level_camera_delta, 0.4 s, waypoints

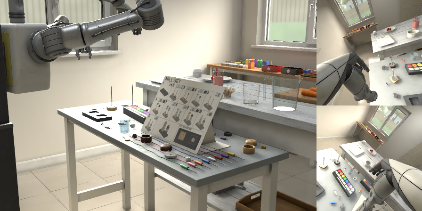R -155 54 1912, 0 100 0, 68 0 73, 104, tips 9 -10 133, 25 112 135, 7 113 135, -11 113 131. L -441 206 2291, 17 97 -15, -63 -1 -77, 42, tips 12 -11 134, 16 -91 135, 6 -47 80, -11 -43 72. Base. Camera 529, 0 22 98, 100 0 0

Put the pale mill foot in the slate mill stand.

R500500500 L578645502490494486499t500500500i501500500m500500500r500499500
